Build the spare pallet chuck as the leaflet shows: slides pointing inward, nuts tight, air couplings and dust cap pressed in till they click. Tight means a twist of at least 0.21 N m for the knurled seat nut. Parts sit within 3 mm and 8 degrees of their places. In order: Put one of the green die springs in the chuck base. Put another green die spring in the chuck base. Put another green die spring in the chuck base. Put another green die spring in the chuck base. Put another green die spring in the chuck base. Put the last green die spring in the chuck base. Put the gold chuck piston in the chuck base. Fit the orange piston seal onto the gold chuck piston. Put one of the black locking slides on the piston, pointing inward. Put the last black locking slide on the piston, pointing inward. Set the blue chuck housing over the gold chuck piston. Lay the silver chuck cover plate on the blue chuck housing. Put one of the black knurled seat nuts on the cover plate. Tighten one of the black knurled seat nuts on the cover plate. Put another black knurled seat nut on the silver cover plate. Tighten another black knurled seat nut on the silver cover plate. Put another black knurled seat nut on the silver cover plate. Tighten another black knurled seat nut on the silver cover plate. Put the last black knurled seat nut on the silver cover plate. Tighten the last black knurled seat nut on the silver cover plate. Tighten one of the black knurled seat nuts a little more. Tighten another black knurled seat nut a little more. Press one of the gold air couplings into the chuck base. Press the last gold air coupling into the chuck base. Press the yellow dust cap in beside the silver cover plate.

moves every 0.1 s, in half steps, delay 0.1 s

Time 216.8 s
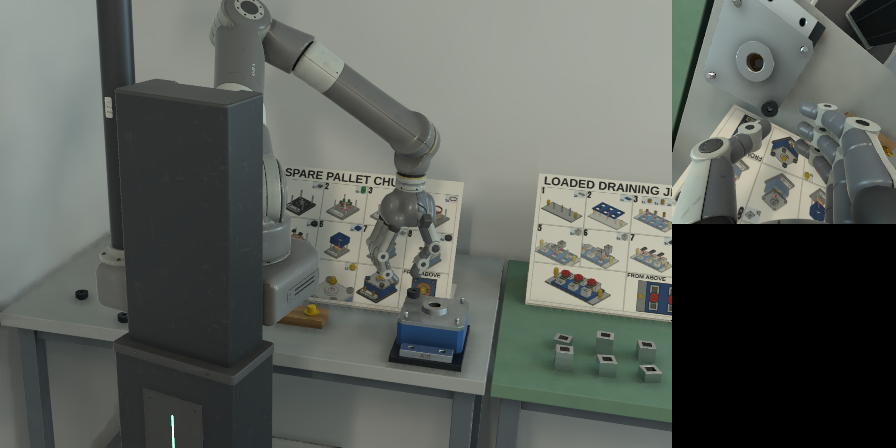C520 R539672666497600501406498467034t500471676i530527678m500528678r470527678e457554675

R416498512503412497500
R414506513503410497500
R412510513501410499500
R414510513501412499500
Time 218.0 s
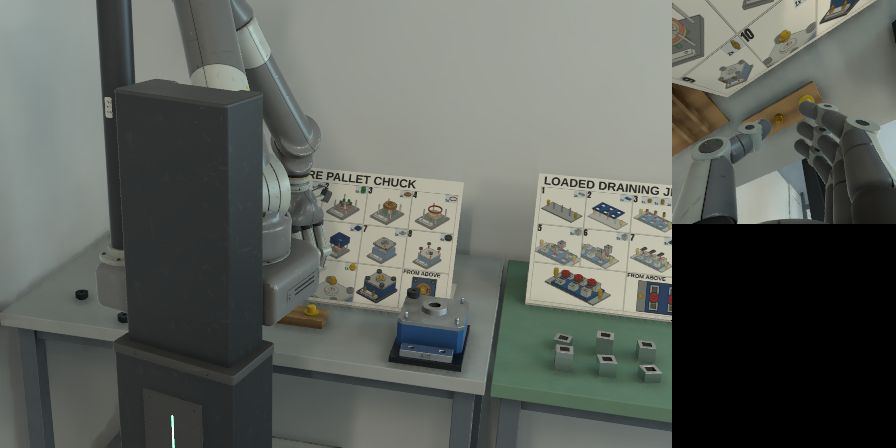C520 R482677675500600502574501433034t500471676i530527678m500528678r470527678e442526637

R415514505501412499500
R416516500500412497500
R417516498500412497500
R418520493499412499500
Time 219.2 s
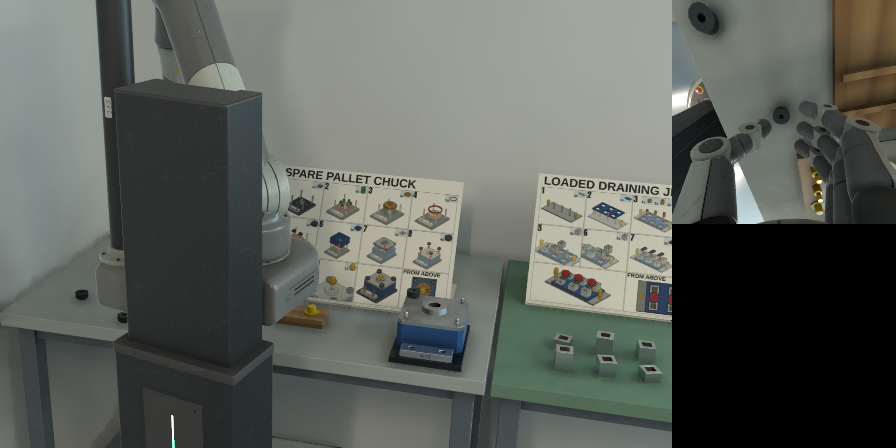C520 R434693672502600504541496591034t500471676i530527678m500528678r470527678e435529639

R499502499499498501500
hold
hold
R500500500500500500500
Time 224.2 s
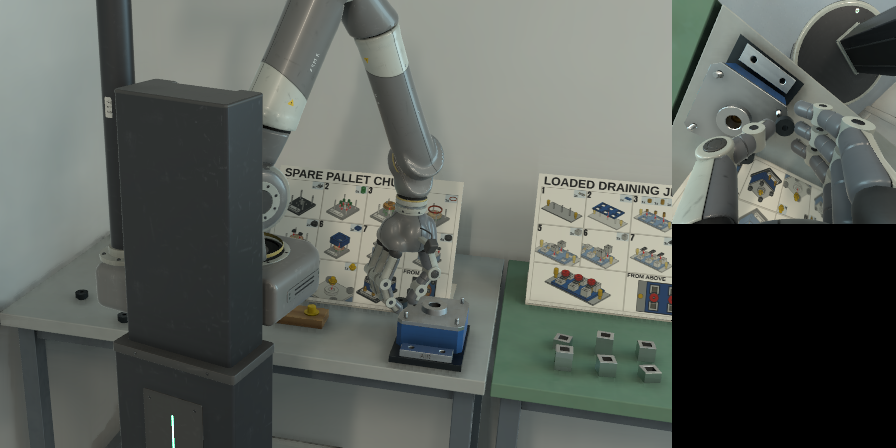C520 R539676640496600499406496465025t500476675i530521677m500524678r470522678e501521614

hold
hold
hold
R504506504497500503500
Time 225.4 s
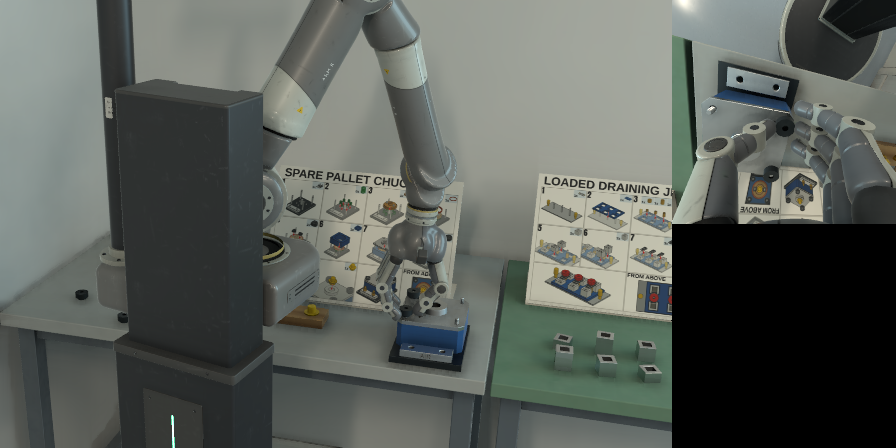C520 R542680640492600500401492515023t500477675i530521677m500524678r470522678e510525610

R499500496500608500500i500499500
R497500497501610499500t500503499
R496500498501610499500r500499500
R496500498500610500500
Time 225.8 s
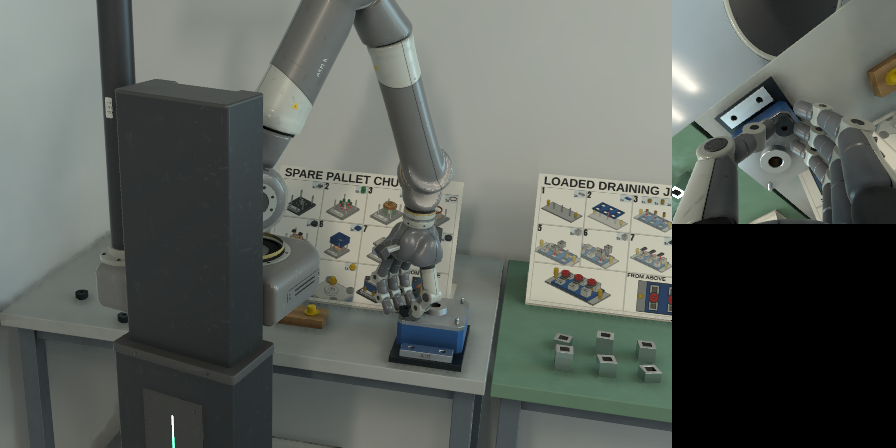C520 R541680639496600507445492583023t500476675i530521677m500523678r470521678e507523612

R496500498501610501500t500504499
R494500500501608501500
R496500501500608500500
R497500503500608500500
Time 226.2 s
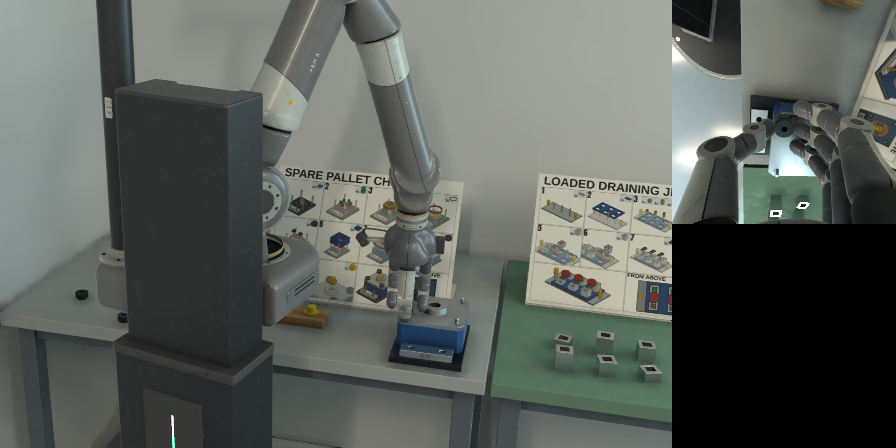C520 R541680639501600509516491598023t500477675i530520677m500523678r470520677e502522615

R496498504500606500500
R496500504500604500500
R497500506500604500500
R498500504499604501500i500499500e463508558
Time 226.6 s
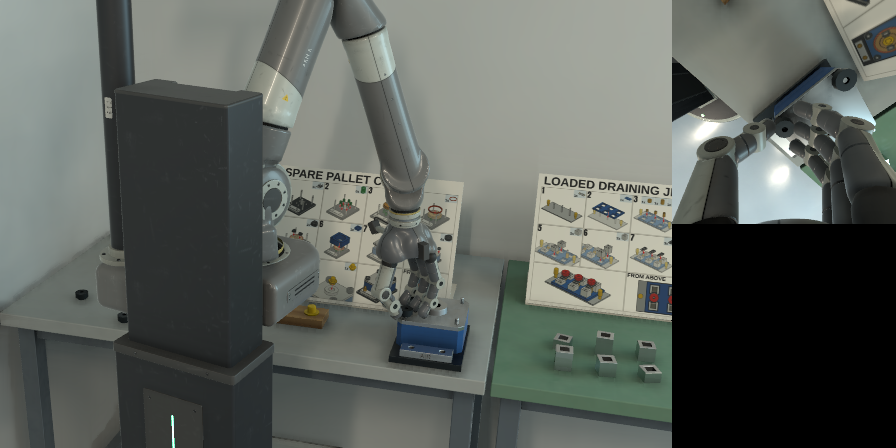C520 R540680639507600505588491547023t500477675i530520677m500523678r470520677e496522623

R498500504499604501500m500496499
R500500506499606499500
R501500504499608499500m500495499
R501500504500610500500
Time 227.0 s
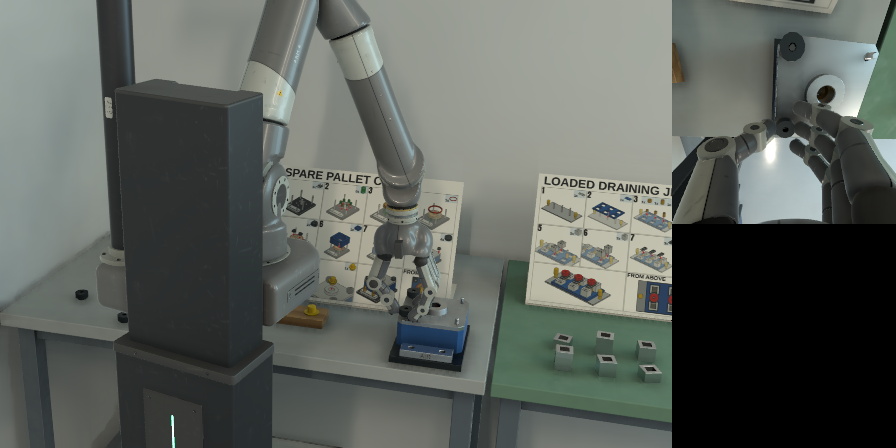C520 R540680640508600499597492479023t500477675i530520677m500524678r470520677e489524635

R501500501500610500500
R501500501500608500500
R501500501500608500500
R501500501500610500500m500494498
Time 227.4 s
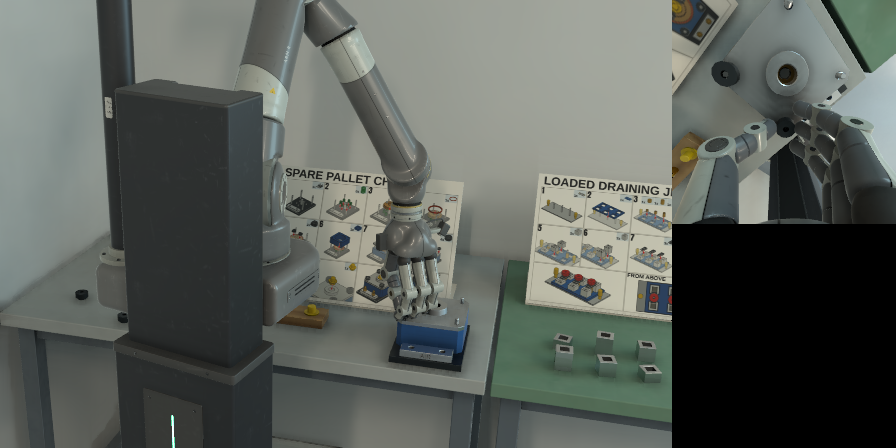C520 R541680640505600494550492413024t500478675i530520677m500524679r470520677e481530649

R501500501500610500500
R503502500500610500500
R503502500500610500500
R501500499500608500500
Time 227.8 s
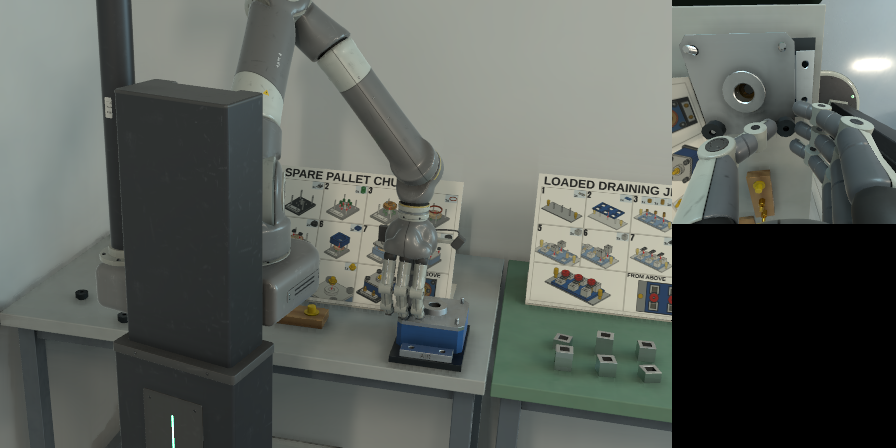C520 R541680640497600493458492410023t500478675i530520677m500525678r470520677e476541663

R501500499500608500500
R501500499500610500500
R500500497500608500500
R500500497501598501500
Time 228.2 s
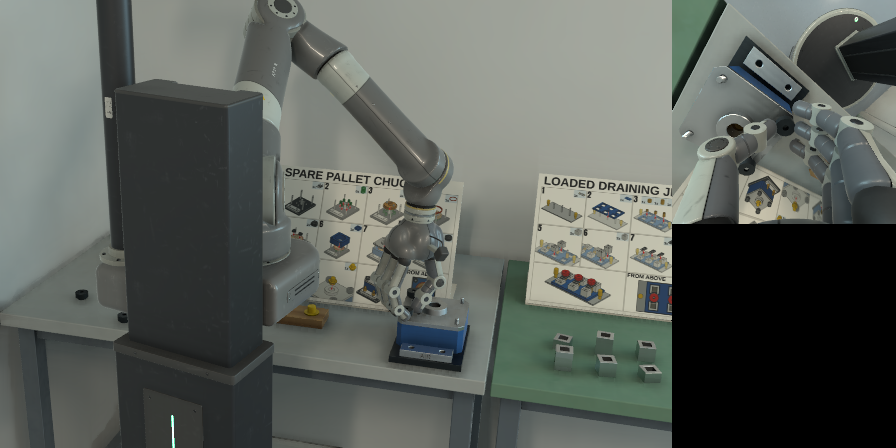C520 R542680640493600497405492471023t500478675i530520677m500524678r470520677e474552674

R500500497501584501500
R501500499500556500500
R500500500500522500500
hold
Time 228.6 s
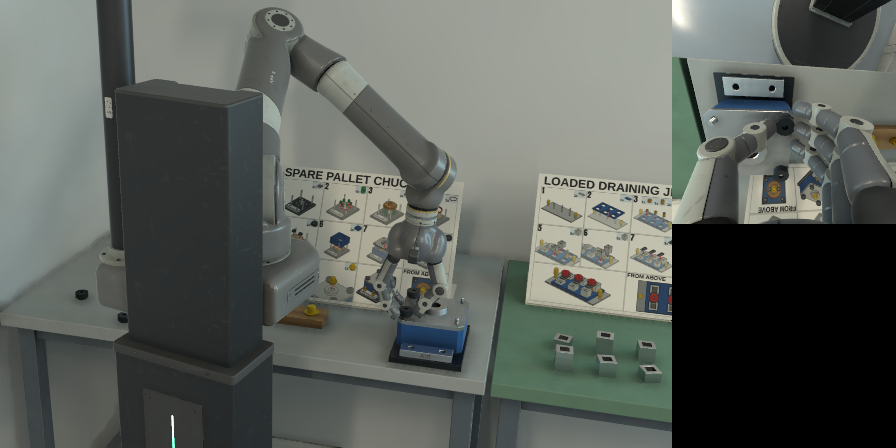C520 R542680640492600501403492524023t500477675i530520677m500524678r470520677e473560680

hold
R500500500499496496500t500502499m500496499
R500500500499494490500t500501500m500499500
R500498500499492493500t500499500i500501500m500501500r500501500
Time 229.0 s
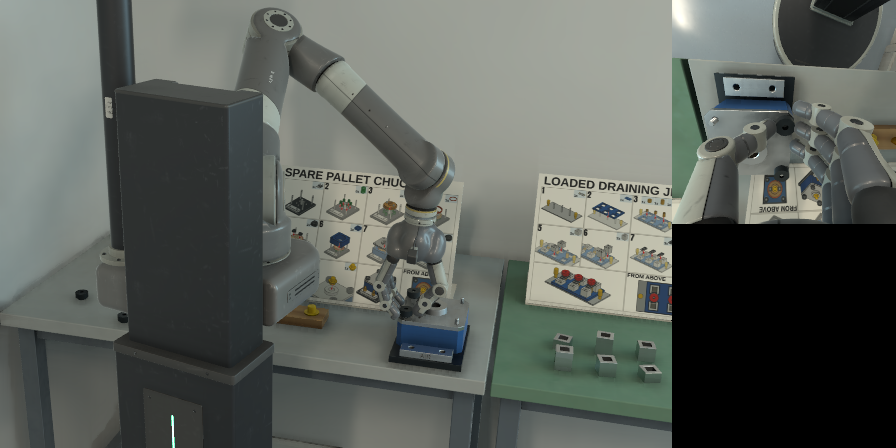C520 R542680640494600501403494522023t500478675i530520677m500524678r470520677e472561680

R501496501500486497500t500497500i500503500m500502500r500503500
R501492501500462500500t500496500i500504500m500504500r500504500
R499488501500432500500t500495500i500504500m500504500r500505500
R499490501500408500500t500496500i500504500m500502500r500504500
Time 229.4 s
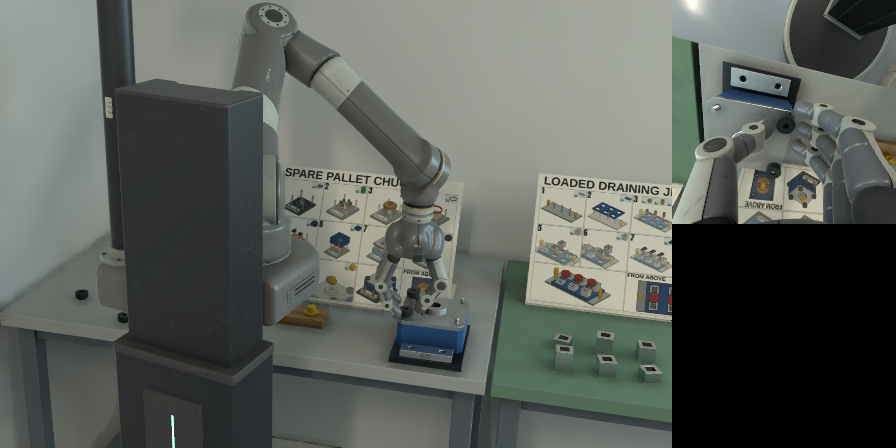C520 R542679640496600500400496500029t500475675i530522677m500527678r470523677e470558678

R499496501500394500500i500503501r500504501
R500500503500388500500t500498500i500503501
R500500503499388499500m500499499
R497498503499388499500r500501500
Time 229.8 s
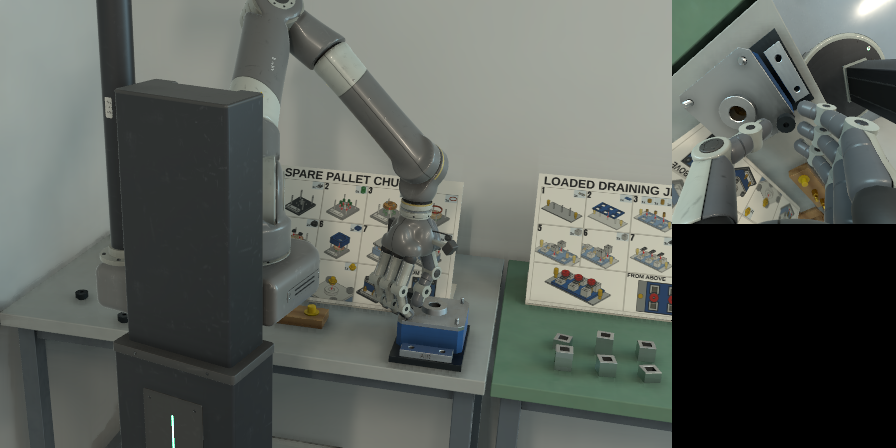C520 R542678640497600498431497427034t500471675i530526678m500529678r470527678e473546669

R496498501500388500500m500499500
R497500500500386500500t500499500i500501500
R497500500500386500500
R496500498500388500500
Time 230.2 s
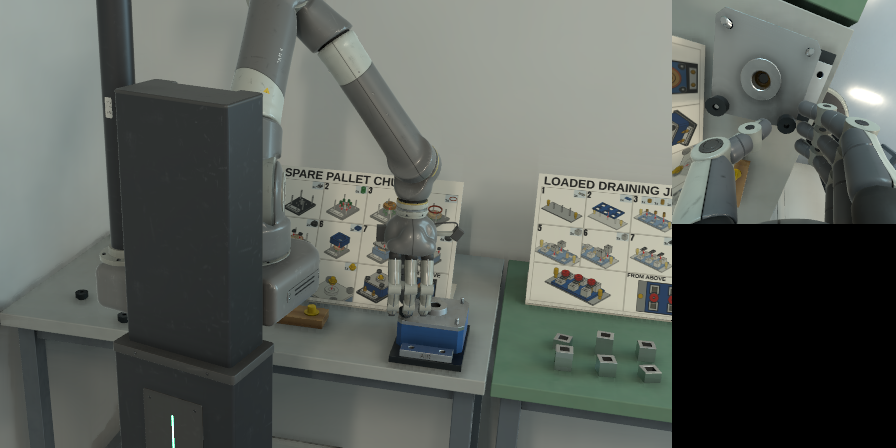C520 R541678640501600497512497401034t500471676i530527678m500528678r470527678e477535657

R497500497500388500500
R499500499500388500500
R499498499500388500500
R497498497500388500500
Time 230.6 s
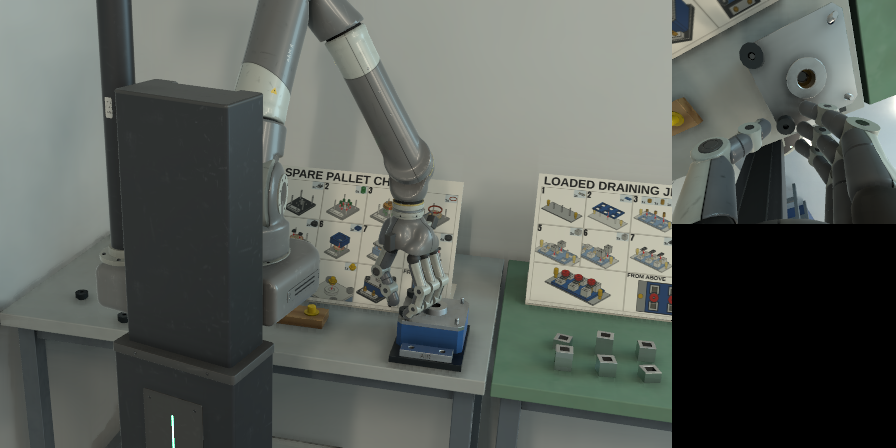C520 R541678640503600498583496445034t500470676i530527678m500528678r470527678e484527643

R499500496500388500500
R500500497499388501500
R500500497499388501500
R502500496500388500500
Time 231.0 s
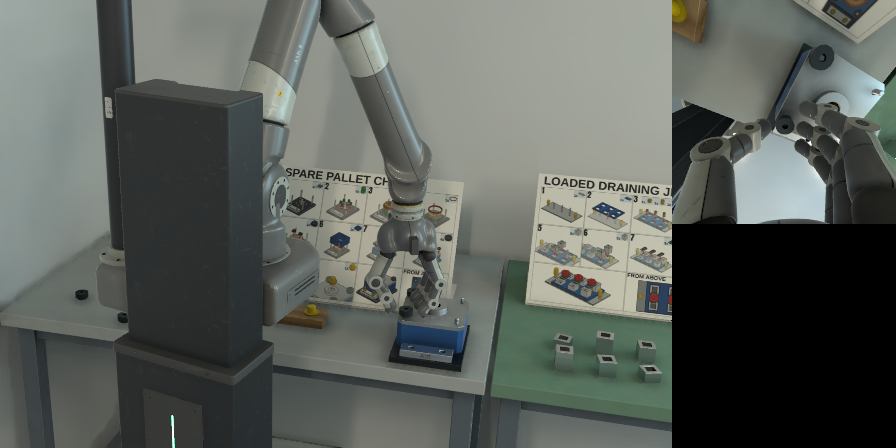C520 R540678640504600500599496517034t500470676i530527678m500528678r470527678e490523632

R502500496501388501500
R501500499501386501500
R503498500500386500500
R504498499500388500500
